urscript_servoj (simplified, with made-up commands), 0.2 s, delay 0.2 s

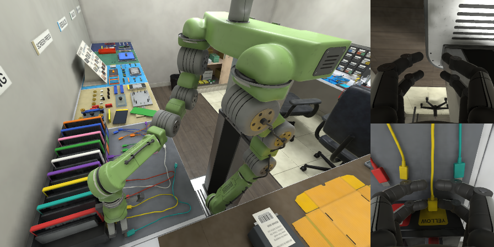R joints -44 26 39 36 39 -122 -3, 490 189 842, 7 1 -100, 1 100 1, 10, tips 19 -14 130, 18 12 130, -18 16 130, -18 -16 130. L joints 0 -50 32 53 164 60 -106, 18 198 462, -27 0 -96, 0 -100 0, 30, tips 18 23 147, 18 -23 147, -18 -23 147, -18 23 147. Torso joints 666. Base. Camera 379 489 1495, -29 -72 -63, -94 34 4
right: servoj([-0.7747, 0.4588, 0.6887, 0.6286, 0.6878, -2.1263, -0.0565])
right: rq_move(235)
right: set_thumb([0.019, -0.014, 0.130])
right: set_index([0.018, 0.012, 0.130])
right: set_middle([-0.018, 0.016, 0.130])
right: set_ring([-0.018, -0.016, 0.130])
left: servoj([-0.0001, -0.8723, 0.5649, 0.9328, 2.8610, 1.0459, -1.8490])
left: rq_move(194)
left: set_thumb([0.018, 0.023, 0.147])
left: set_index([0.018, -0.023, 0.147])
left: set_middle([-0.018, -0.023, 0.147])
left: set_ring([-0.018, 0.023, 0.147])
set_torso([0.666])
set_base([0.000, 0.000, 0.0000])

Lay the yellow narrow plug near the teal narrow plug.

right: servoj([-0.7734, 0.4617, 0.6867, 0.6261, 0.6903, -2.1265, -0.0567])
right: rq_move(212)
right: set_thumb([0.019, -0.019, 0.131])
right: set_index([0.018, 0.018, 0.130])
right: set_middle([-0.018, 0.018, 0.130])
right: set_ring([-0.018, -0.018, 0.130])
left: set_thumb([0.018, 0.023, 0.146])
set_base([0.000, 0.000, -0.0001])
